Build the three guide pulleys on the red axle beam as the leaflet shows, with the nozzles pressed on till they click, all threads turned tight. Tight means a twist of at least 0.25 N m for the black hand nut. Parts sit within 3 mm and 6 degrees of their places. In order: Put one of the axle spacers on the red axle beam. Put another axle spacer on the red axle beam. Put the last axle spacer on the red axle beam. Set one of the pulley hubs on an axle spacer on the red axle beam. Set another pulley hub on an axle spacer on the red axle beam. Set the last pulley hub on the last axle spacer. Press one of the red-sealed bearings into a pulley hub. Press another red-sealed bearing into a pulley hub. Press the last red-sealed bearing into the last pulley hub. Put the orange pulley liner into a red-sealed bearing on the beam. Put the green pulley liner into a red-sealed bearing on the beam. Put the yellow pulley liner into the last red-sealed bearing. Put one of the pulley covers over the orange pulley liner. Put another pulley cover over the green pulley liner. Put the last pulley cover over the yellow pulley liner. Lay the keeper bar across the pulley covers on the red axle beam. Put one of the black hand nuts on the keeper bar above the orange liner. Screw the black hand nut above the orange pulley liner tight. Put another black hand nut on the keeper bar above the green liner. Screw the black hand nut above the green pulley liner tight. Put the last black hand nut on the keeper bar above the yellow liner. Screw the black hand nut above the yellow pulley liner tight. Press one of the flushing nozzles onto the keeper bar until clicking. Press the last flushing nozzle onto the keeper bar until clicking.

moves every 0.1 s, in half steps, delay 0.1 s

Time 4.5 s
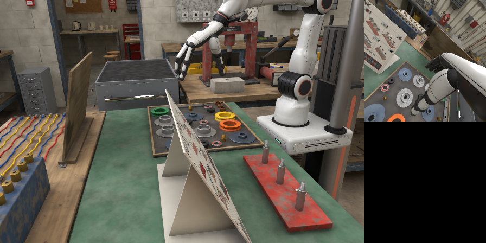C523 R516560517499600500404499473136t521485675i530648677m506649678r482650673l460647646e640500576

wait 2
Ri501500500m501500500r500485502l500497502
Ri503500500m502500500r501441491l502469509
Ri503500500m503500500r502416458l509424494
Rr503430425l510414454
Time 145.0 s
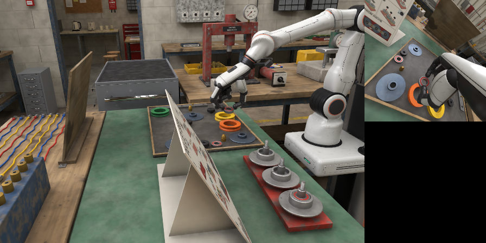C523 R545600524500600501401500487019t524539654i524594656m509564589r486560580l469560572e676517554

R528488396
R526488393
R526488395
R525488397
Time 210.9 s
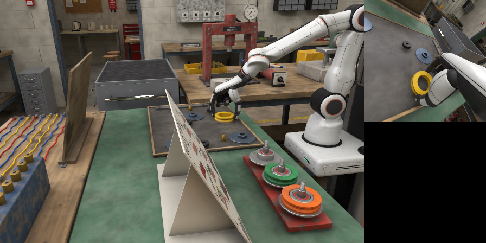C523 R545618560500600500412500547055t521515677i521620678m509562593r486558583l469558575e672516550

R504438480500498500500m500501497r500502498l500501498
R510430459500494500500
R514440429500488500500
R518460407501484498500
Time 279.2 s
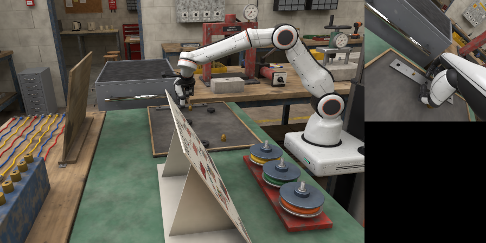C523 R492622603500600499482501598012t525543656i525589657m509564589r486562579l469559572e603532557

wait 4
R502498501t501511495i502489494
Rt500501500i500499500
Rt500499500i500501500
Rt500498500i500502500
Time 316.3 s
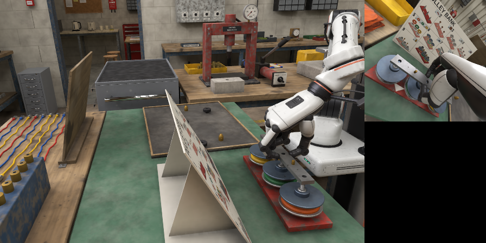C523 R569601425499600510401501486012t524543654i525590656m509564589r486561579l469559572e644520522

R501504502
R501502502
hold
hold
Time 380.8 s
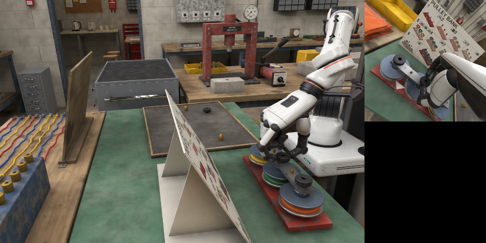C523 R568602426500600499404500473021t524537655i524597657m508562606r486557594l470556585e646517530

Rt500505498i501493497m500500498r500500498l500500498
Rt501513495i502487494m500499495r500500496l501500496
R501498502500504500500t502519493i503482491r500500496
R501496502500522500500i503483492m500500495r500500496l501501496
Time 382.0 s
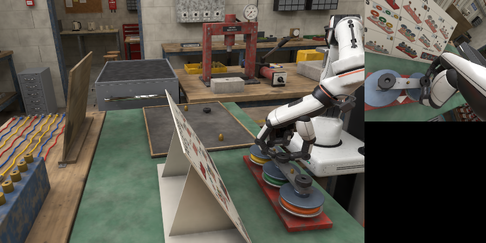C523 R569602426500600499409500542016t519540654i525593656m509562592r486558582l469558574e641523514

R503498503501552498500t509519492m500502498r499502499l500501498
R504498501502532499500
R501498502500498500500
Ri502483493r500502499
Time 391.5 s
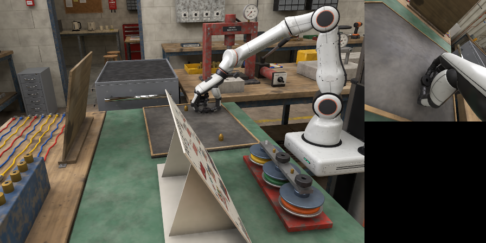C523 R525624584500600500401500486020t524538655i524595657m509562605r486557594l470555585e642516556

Rt501509497i502491496m500499495r500500496l501500496
Rt501513496i502487495r500500496
Rt501512496m500500495r500500496l501501496
Rt502513496i502488495m500500495r500500496l501501496
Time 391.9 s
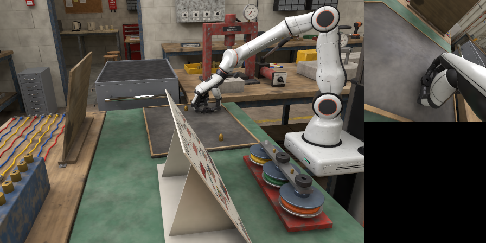C523 R525624583500600500401500486018t524538654i525594656m509561601r486557591l470555581e642516556

Rt502513496r500500496
Rm500500496r500501496l500501497
R500496500m500500496r500501496l500501497
R500478500
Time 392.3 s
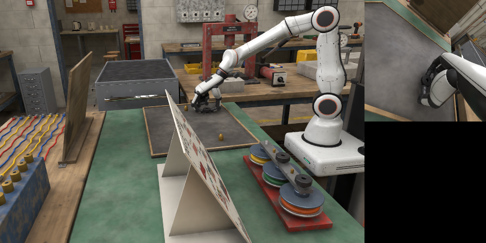C523 R525624583500600500401500486017t524539654i525594656m509561596r486557586l470557577e642516556

R503458497m500501496r499501496l500501497
R508440479
R515434456500498500500
R524442430502496499500m500502498r500502498l500501499
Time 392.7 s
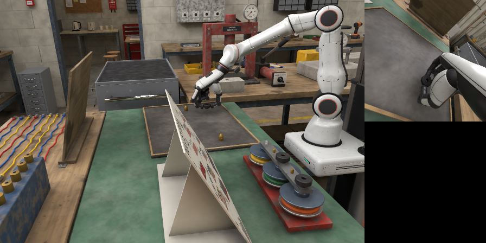C523 R525616582500600499401500486018t524539654i525594656m509562591r486558581l469558573e646515554

R531462411501494498500
R534474402500494500500
R533480399498492499500r499502499
R533482399499490498500
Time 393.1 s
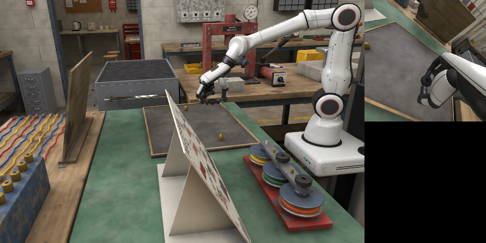C523 R531607564499600501402500483018t524539654i525594656m509564589r486560580l469559572e659514549

R535482400499490498500
R535480398498488499500
R535480400498486499500
R533478399498484499500
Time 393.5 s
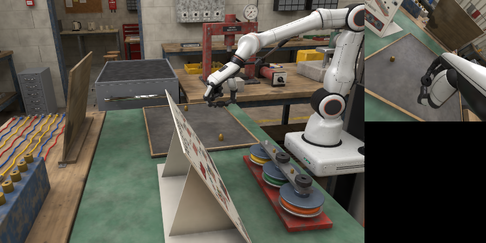C523 R538603541500600501403500475019t524539654i525594656m509564589r485561579l469559572e670515549

R532478401496484499500
R533478399497482497500
R533476399497482497500
R532476401496482499500
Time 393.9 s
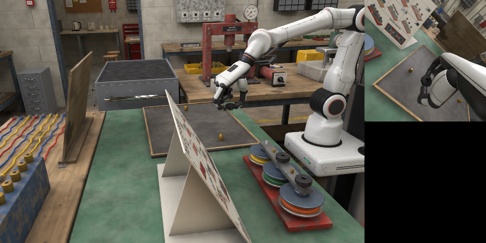C523 R545598519500600501407500464019t524539654i525594656m509564589r485561579l469559572e675516553

R533476399496480499500
R533480399498480499500
R532482401498482499500
R532486401496484499500
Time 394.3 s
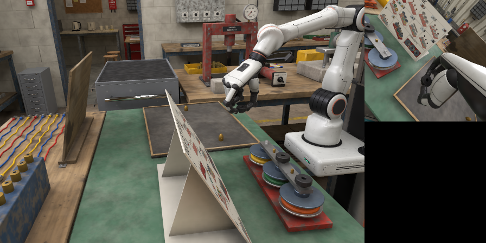C523 R552593497500600501413500451019t524539654i525594656m509564589r485561579l469559572e673516557

R532488403496486499500
R527494412496488499500
R525498420496490499500
R522504429496492499500
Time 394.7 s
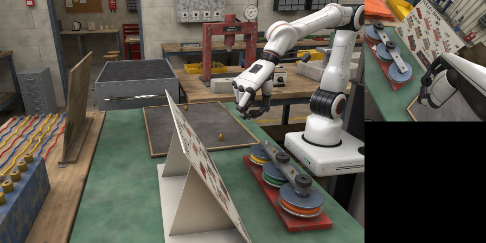C523 R559590476500600501418500442019t524539654i525594656m509564589r485561579l469559572e667515558

R519506441498494499500
R516510451498494499500
R515512456
R511514468
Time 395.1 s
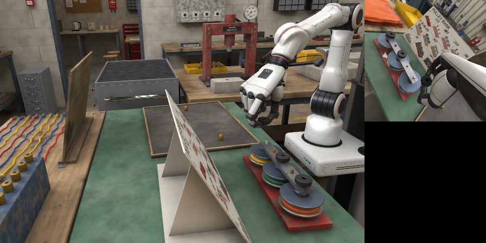C523 R563592462500600501421501438019t524539654i525594656m509564589r485561579l469559572e662515555

R507516475498498499500
R505516483
R505516489498498499500
R504512495
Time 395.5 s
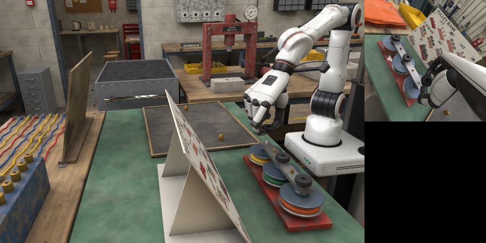C523 R565595456500600501422501437019t524539654i525594656m509564589r485561579l469559572e659514553

R501510498
R500508500
R501506502
R501502502
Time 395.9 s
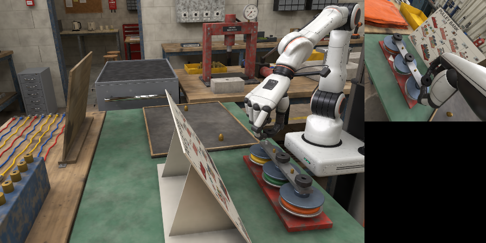C523 R565598454500600500422500437019t524539654i525594656m509564589r485561579l469559572e658514552

hold
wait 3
R499498504
hold
hold
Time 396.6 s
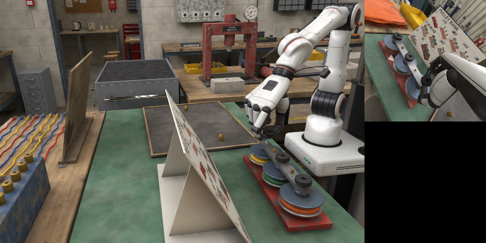C523 R565599455500600500422500437019t524539654i525594656m509564589r485561579l469559572e658514552

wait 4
R497506503
R495514503
R498518501
R499514502
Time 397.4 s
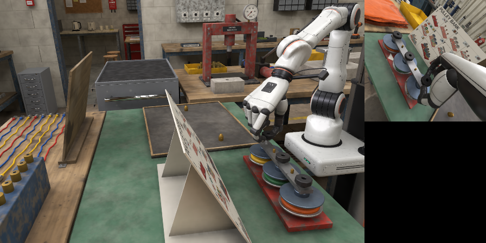C523 R565601455500600500422500437019t524539654i525594656m509564589r485561579l469559572e658514552

R499506502
hold
R501498502
hold
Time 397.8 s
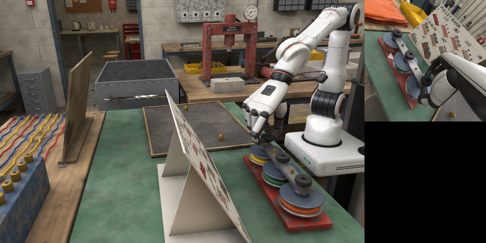C523 R565602455500600500422500437018t524539654i525594656m509564589r485561579l469559572e657514551

R501498502500502500500t502515495i502485494
R501498502500514500500t503518494i503483493
R501498502499530502500i503482493
R501498502499544502500t503518493
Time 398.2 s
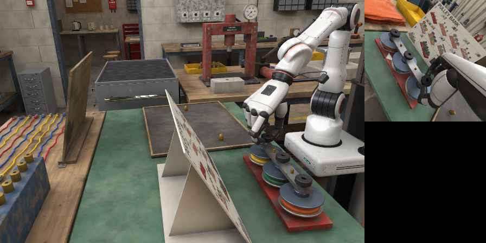C523 R565602455501600500418501443018t524540654i525594656m509564589r485561579l469559572e657514551

R501498502500550500500
R501498502502554501500
R501498502501552502500t501514495i502486494
R500498500501532502500t500505499i501495499
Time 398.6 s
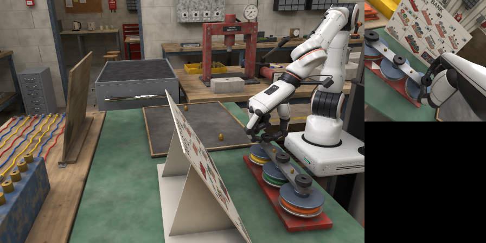C523 R565602455501600499402500478018t525540654i524594656m509564589r485561579l469559572e656514550

Rt500499500i500501500
Rt500499500
Rt500499499i500501499
Rt500498500i500502500
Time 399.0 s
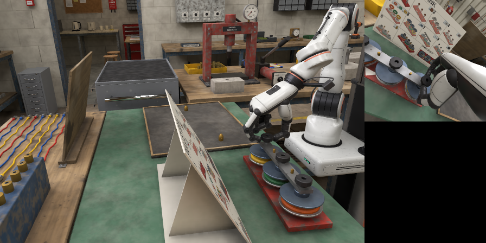C523 R565602455500600499401500487021t524537655i524595656m509564589r485561579l469559572e654514548

Rt500497501i500503500
Rt500498500
Rm500499502r500499501l500499501
Rm500499507r500498506l501497504
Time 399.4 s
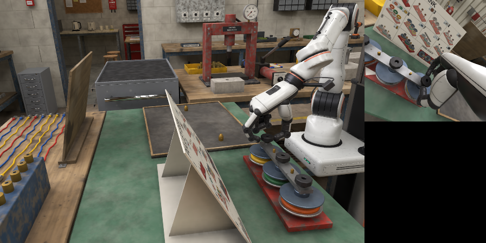C523 R565602455500600500401500487025t524535655i524598656m509564589r485561579l469559572e654514547

R501498498m500497511r501498505l500498504
R506492471m500498511r501498509l501498508
R510488444m500500508r500500506
R506490456m500501505r499500505l501500504
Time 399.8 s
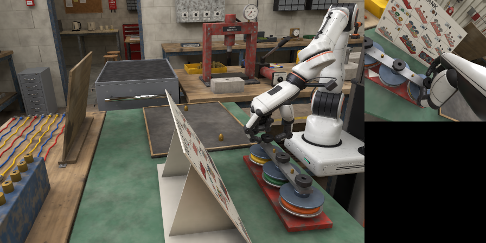C523 R566601450500600499401500487024t524535654i524599656m509561601r486558588l469556579e653514546

Rr499500503l501500502
R501498502r500500503l501500502
Rt500503500i500498500m500500501r500499503l501499503
hold
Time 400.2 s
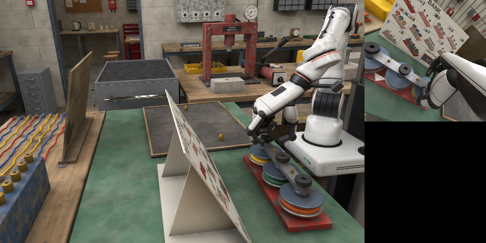C523 R566601446500600500401500487024t524535654i524599656m509562605r486558592l470556583e651515542

Rt500508498i500493498m500500498r500499498l500500499
Rt500503500i500497500m500499500r500499500l500501500
R499498502t500505499i501494498m500500498r500500499l500500499
Rt500497501i500501501m500500502r500500502l500500501
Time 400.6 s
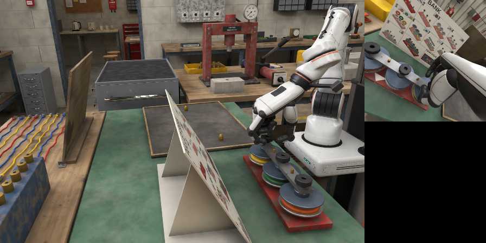C523 R566601446500600500401500487015t524541654i524594656m509562604r486557593l470556584e651515542

R501498504t500501500i500497500m499500500r500501500l501500500
R505498526t500498501i499502501m500500502r500500501l501500501
R508498552i500501501
R500498573m500500501
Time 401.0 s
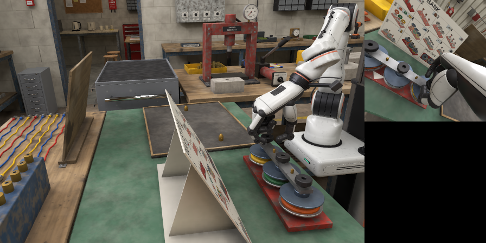C523 R567601450500600500401500487015t524540654i524593656m509562605r486557593l470556584e652515544

R489502582
R484502558i500494498
R481498515
R487498465i500499500
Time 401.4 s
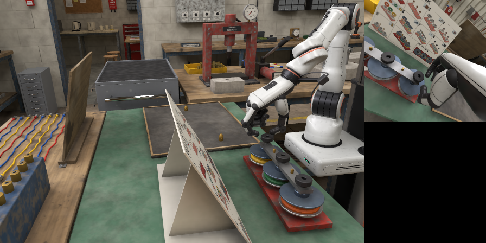C523 R564601463500600499401500486017t524539654i524594656m509562606r486557594l470556585e658514553

R499500431
R513500425
R520500437t504506499
R519500485t503506499
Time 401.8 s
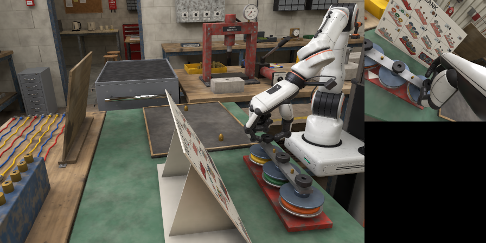C523 R565601449500600500401500486019t523537655i524594657m509562605r486557594l470556585e653514545

R514498533t501501500
R501496571
R489498582t499499500
R484502564i500495498
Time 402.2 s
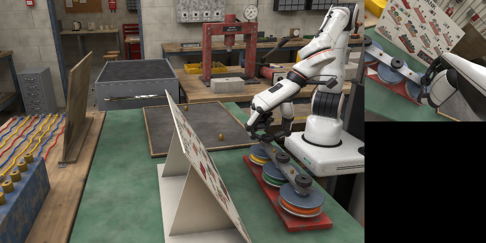C523 R566601457500600500401500486018t525540655i524598658m509562606r486557594l470556585e655514549

R481500524
R485500473
R498498435
R513498425
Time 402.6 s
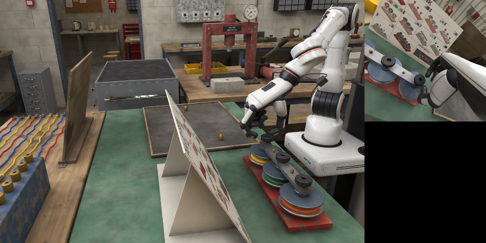C523 R563601458501600499401500486019t521537655i524594656m509562606r486557594l470556585e656514550

R519498435t505505499
R519500476t504506499
R516500525t501502500
R504498566t499500500
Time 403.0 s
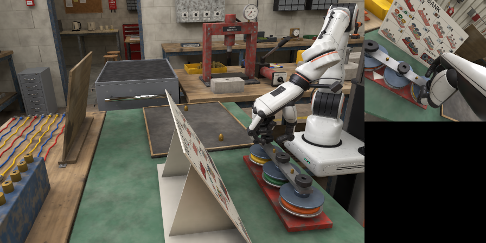C523 R567601449500600500401500487016t525540654i524594656m509562605r486557594l470556585e652515543

R491498583
R485500568
R481498532i500496499
R485500479i500499500
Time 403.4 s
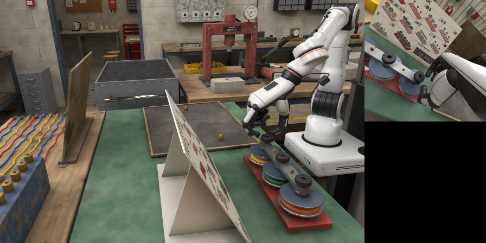C523 R564601462500600499401500486017t524539654i524594656m509562605r486557594l470556585e658514552

R494500440
R509500424
R518498430t504504499
R519500470t504507499
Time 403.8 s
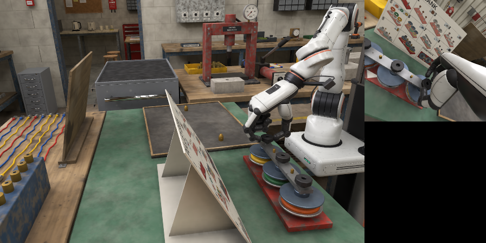C523 R565601450500600500401500486020t523536655i524594656m509562605r486557594l470556585e653514546

R517500519t501502500
R505498562
R493498583t499499500
R486500573
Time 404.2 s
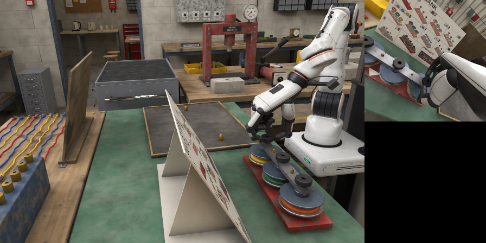C523 R566601455500600500401499486019t525540655i524598658m509562606r486557594l470556585e655514548

R480498540
R483498485
R493500444
R509500426
